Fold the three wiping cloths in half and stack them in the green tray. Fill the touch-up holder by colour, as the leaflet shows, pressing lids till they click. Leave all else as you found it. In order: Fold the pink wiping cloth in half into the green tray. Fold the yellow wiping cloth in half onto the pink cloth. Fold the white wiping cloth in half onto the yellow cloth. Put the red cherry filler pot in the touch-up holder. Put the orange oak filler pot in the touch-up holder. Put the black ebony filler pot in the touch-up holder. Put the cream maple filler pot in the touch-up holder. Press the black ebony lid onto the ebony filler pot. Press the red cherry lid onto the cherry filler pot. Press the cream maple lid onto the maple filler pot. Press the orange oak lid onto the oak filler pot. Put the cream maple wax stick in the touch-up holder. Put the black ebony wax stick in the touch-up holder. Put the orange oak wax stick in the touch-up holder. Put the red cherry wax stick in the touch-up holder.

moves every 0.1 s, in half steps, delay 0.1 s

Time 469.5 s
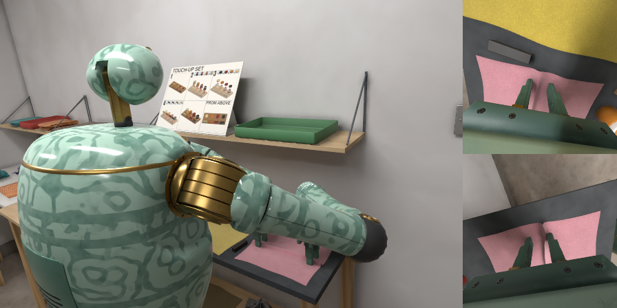C517 R549652452500600500438500421029e557588380 L514652480500600500562500579030e450566495

R500506500500500500495 L498504500500500500495
L500506502
hold
hold
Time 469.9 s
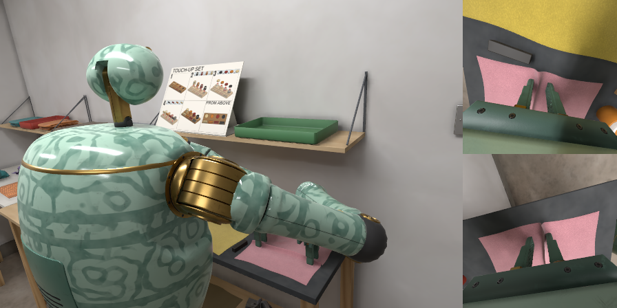C517 R549652452500600500438500421025e557588380 L513652480500600500562500579026e450566495

R500504500500500500494 L500504502500498500494
hold
R502506500
L498506500
R500506498500500500494 L498506500500500500494
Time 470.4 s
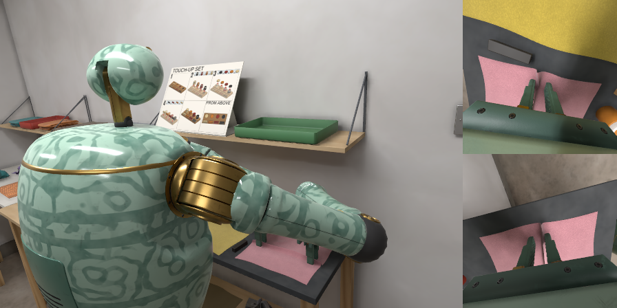C517 R549652452500600500438500421020e557588380 L514652480500600500561500579020e450566496

hold
R502504500
L500504502
R502506500500500500495 L500504502500500500495
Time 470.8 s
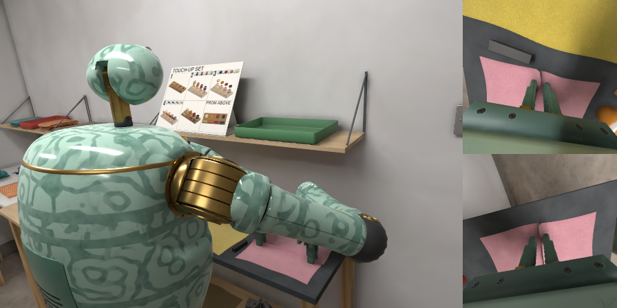C517 R549652452500600500438500421015e557588380 L513652480500600500561500579015e450566496

hold
L500506500
hold
R502504500500500500496 L500506500500500500497
L500506500500500500497
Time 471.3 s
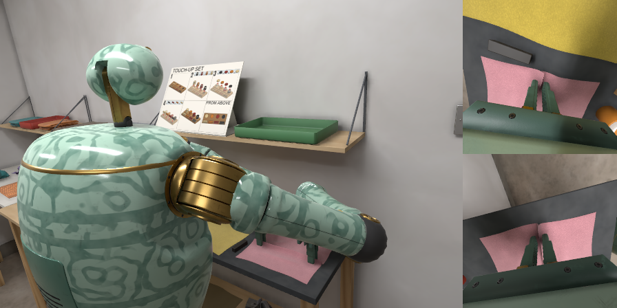C517 R549652452500600500438500421011e557588380 L513652480500600500561500579011e450566496

R502506500 L500504502
hold
hold
L500506502
R502504500
hold
hold
R502506500 L500504502
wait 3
L502506502
R502504500
hold
L500504502
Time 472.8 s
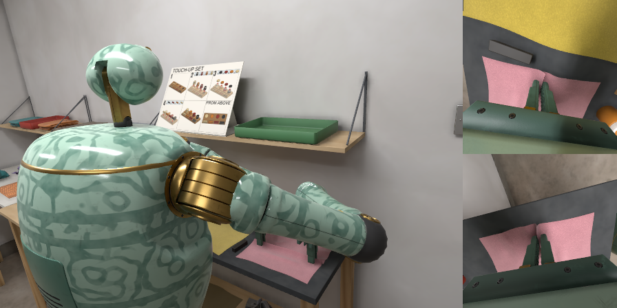C517 R549652451500600500439500421006e557588380 L513652480500600500562500579007e450566496

R502506500
hold
hold
L502506502
hold
hold
L500504502
hold
hold
R502504500 L502506502
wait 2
